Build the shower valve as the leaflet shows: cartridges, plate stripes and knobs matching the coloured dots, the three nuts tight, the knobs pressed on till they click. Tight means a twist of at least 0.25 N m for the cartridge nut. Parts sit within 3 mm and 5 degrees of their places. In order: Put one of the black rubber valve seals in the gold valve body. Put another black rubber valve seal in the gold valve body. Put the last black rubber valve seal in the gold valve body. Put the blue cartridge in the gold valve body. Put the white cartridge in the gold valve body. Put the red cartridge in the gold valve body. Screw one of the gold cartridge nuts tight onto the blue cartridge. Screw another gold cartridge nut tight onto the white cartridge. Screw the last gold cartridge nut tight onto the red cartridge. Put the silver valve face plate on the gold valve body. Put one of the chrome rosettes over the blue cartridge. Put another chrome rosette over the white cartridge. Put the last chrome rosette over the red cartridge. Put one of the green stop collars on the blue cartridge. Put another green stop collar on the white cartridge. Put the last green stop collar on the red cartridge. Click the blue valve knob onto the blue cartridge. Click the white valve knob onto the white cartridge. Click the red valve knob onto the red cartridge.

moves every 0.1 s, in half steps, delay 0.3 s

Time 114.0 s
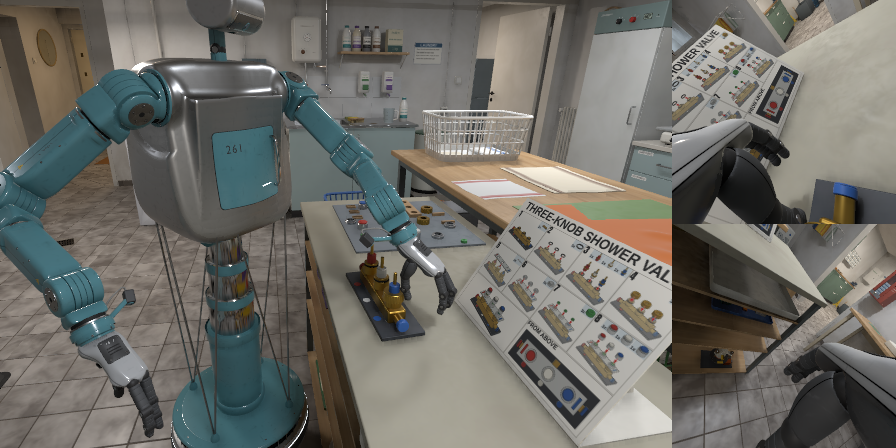C521 R418636381500600500580500440096t515488623i521606624m504606625e343562434 L548616435500600500413500550060t510485624i523411626m507410625e512555518

L493508548t495518499
L515506546t493514499
L534504538t492507499
L545502520t490500500
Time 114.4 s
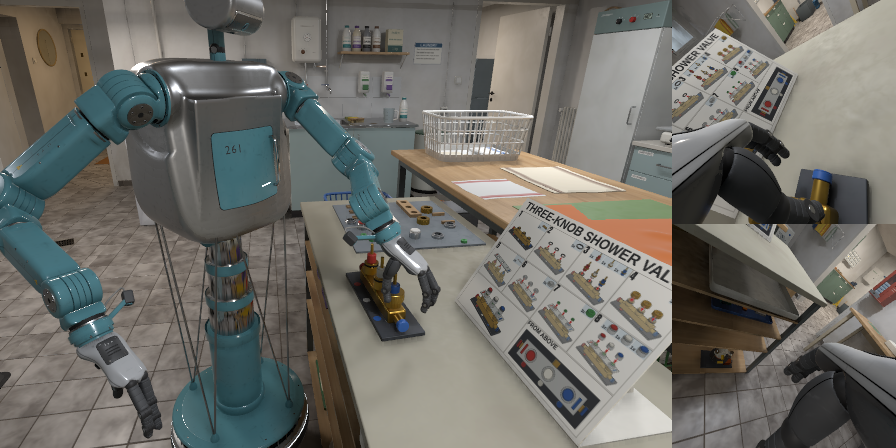C521 R417636381500600500580500440096t515488623i521606624m504606625e343562434 L541616436500600500413500549065t527490624i523411626m507410625e514558522

L551502502t489493501
L547500481t488487502
L538498462t492482502
L510498453t500484501
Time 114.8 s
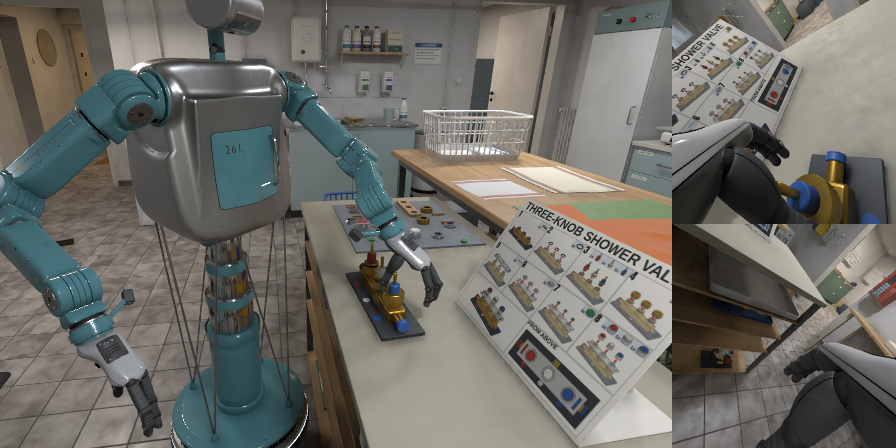C521 R417636381500600500580500440096t515488623i521606624m504606625e343562434 L544617444499600501413499549088t521514622i523411626m507410625e517560529

L484498456t505489501
L465498468t508496501e482484467
L456502482500498500500t510502501e493490487
L452504503t510509501e506506511
